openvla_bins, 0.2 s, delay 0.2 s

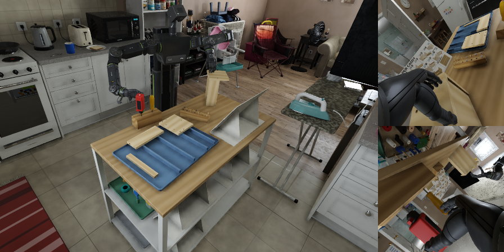R -340 -168 1412, 47 53 -71, 88 -21 42, 72, tips 12 -3 105, 18 82 105, 3 82 105, -10 81 103, -23 81 89. L 151 -433 1659, -7 82 57, -29 -56 78, 70, tips 13 2 104, 18 -80 105, 4 -81 105, -11 -81 102, -24 -82 89. Base. Camera 1646, 7 -82 -57

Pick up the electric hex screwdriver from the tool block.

134 134 120 128 129 129 229 128 128 128 128 128 128 128 128 128 128 128 128 128 128 128 128 128 128 128 128 128 220 128 128 128 128 128 128 128 128 128 128 128 128 128 128 128 128 128 128
